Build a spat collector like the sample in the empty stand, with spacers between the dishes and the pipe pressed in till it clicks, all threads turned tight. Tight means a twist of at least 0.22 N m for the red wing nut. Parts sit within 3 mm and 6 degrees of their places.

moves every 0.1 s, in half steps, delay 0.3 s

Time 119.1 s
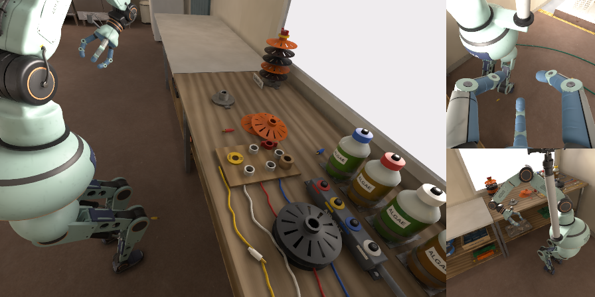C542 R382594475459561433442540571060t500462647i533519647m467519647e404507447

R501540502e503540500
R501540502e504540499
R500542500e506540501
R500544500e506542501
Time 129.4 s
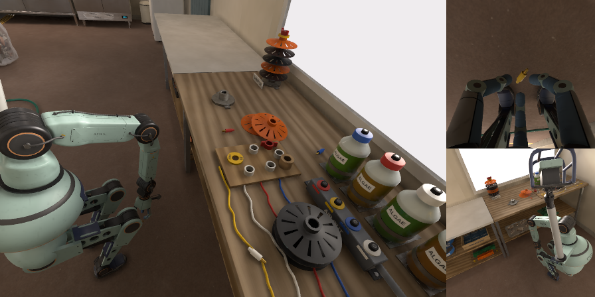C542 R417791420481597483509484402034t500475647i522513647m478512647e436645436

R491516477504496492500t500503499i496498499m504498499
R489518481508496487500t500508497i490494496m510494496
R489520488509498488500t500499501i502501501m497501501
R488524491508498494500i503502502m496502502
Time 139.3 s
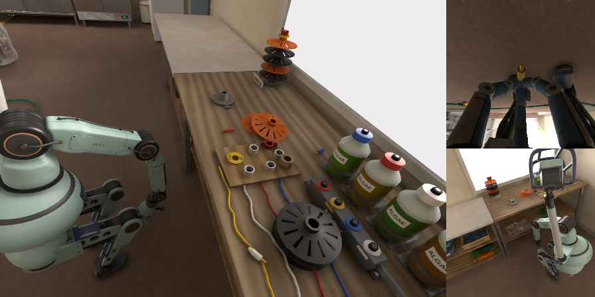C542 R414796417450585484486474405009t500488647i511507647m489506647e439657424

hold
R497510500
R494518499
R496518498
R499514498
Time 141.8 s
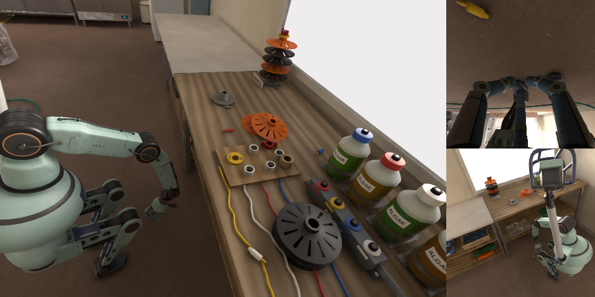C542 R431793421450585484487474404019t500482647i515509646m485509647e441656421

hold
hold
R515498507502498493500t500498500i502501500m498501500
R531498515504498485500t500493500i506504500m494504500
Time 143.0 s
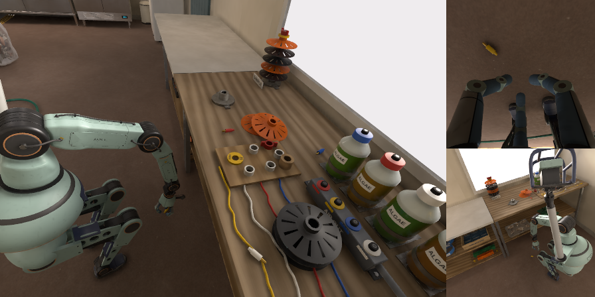C542 R452792431483598491485489402034t500475647i522513647m478513647e443647426

R519498509
hold
hold
hold
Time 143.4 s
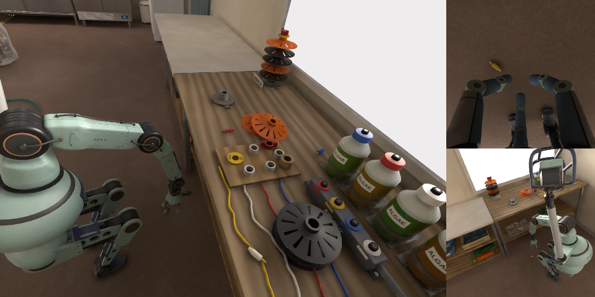C542 R460792435488599493485491401034t500475647i522513647m478513647e443648425

R490512507500498497500
R482524516502496496500
R477532522505492494500
R473534525508490491500
R470538527509488488500
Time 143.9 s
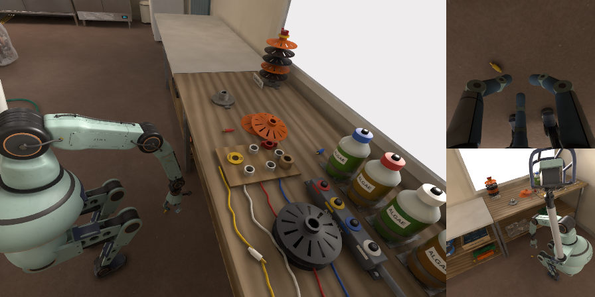C542 R459793436489599493486492401034t500475647i522513647m478513647e441650426

R473538527509488488500
R470540527509488488500
R472538526507488490500
R471538529507490492500
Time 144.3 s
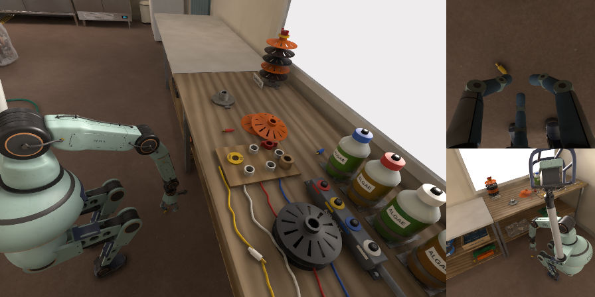C542 R453801441497600498494498400034t500475647i522513647m478513647e435657429

R472536526505494496500
R475532523
R483524517
R492512509
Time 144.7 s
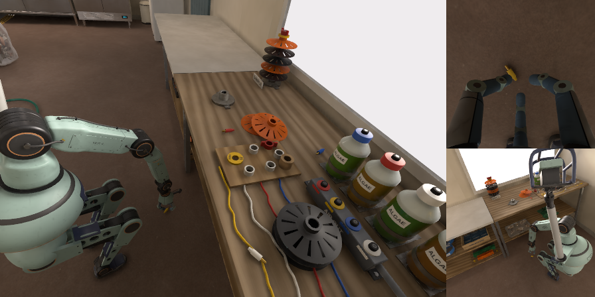C542 R447810448503600503502503400034t500475647i522513647m478513647e428665430

R497504502
hold
R500500500
R500502500502500499500t500501500i499499500m501499500
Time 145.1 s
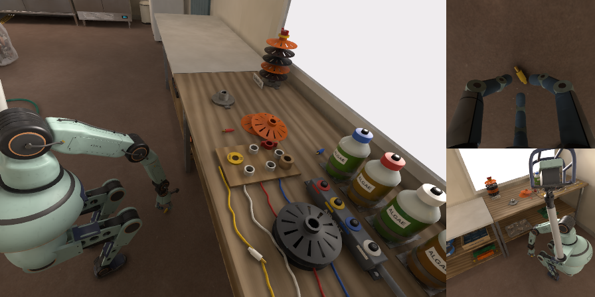C542 R445814451503600503502503400034t500475647i522513647m478513647e424669430

R499508498502500496500t500505499i495497498m506497498
R496518498502500496500t500501500i499500500m501499500
R494522499506500495500
R493524500508500494500i502501501m498501501
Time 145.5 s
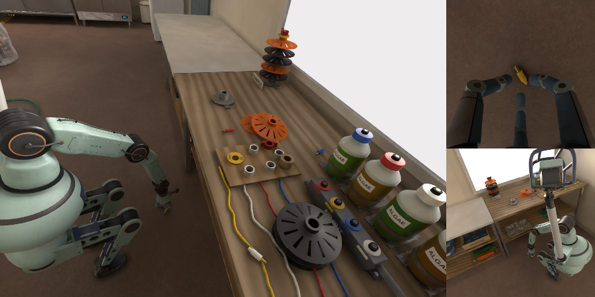C542 R444815451504600504502504400033t500475647i521512646m479512647e424670430

R494524499507498492500
R496522498
R500522500502500496500
R500520500
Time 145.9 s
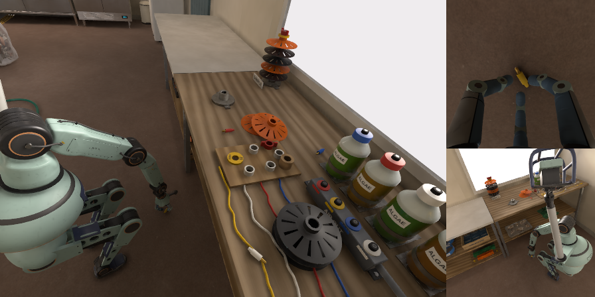C542 R443820451508599508503508400031t500476647i520512646m480512646e420675427

R500512500
hold
hold
hold
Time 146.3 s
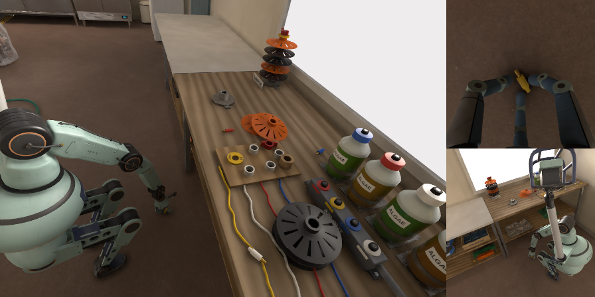C542 R443824451510599509503509400031t500476647i521512646m480512647e416680424

Rt500505500i492495500m504498500
hold
Rt500505500i495497500m504498500
Rt500505500i496498500m504497500
Rt500505500m504497500
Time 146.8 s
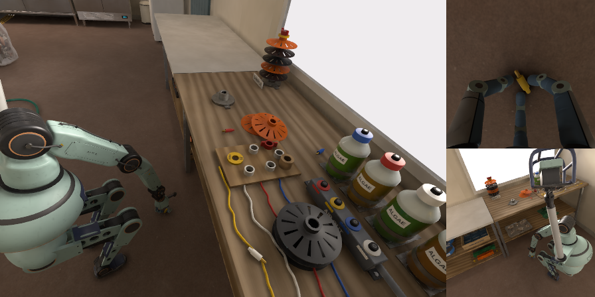C542 R443824451510599510503509400023t500480647i516509647m482510647e416680424

Rt500501500m501499500
Rt500503498i494497496m505498497
Rt500506496i490494494m509496495
Rt500507496i489494493m510495494
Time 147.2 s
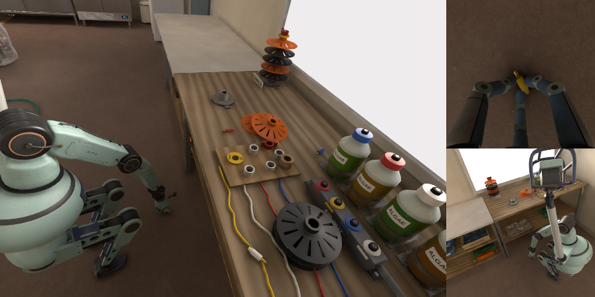C542 R443824451510599510504509400017t500483647i514508648m485509647e416680424

Rt500504498i491496495m508497496
Rt500502500i492497496m506499498
hold
hold
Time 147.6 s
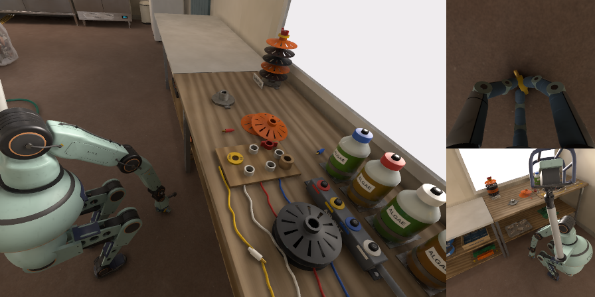C542 R443824451510599510503509400013t500486645i513506646m486507645e416681424

Rm507500497
Ri491497496
R500498500
R500492500
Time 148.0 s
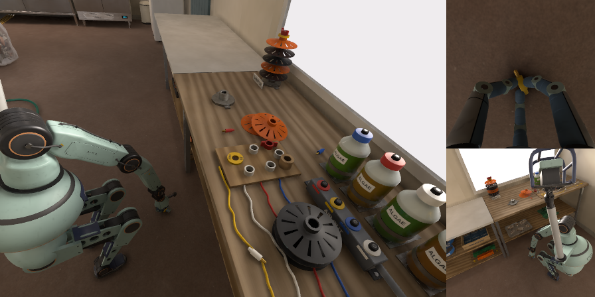C542 R443824451510599510504509400014t500486645i513507646m486507646e416680424

R502486499t500501499
R500478500
R498474501500500503500
R500472503500500503500
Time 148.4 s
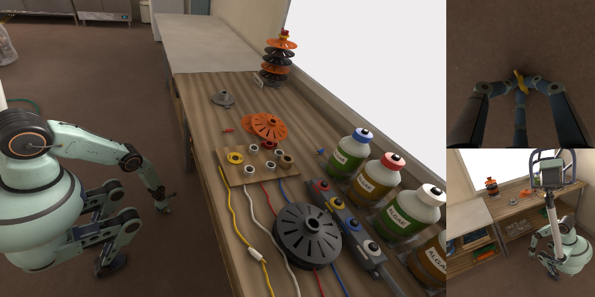C542 R443822451510599510504509401013t500486645i513507646m486508645e418678425

R501476502i490497495m507500497
hold
hold
hold
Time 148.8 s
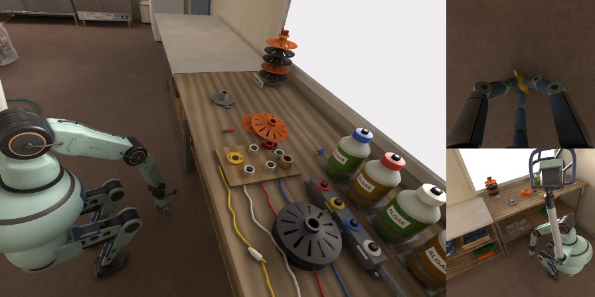C542 R443817451509599510503510401014t500486645i513507646m486508645e423671429

R500500500500500500500t500501500
hold
Rm508500498
Ri489496495
R499498498
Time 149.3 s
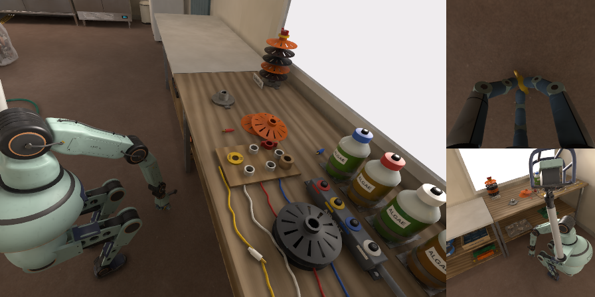C542 R443817451508599510503510401014t500486645i513507646m486508645e423671429

R499486498495498504500
R498470497488494507500m508500497
R490442497480486513500t500503499i500499500m501496499
R482416499474482519500t500504499i500499501m502496499
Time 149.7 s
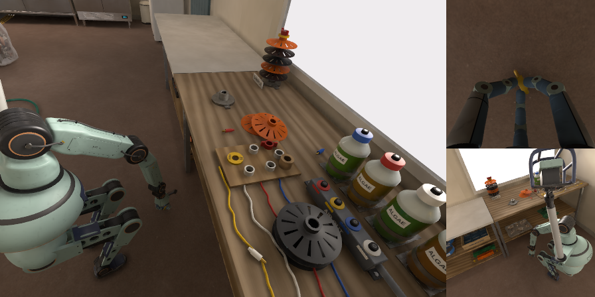C542 R443816451508599509504509400009t500486645i509505644m489508645e424669430

R480416503479484518500t500498501i505502503m497499501
R487454502t500497502i507504504m496501503
R496488501495498504500
hold
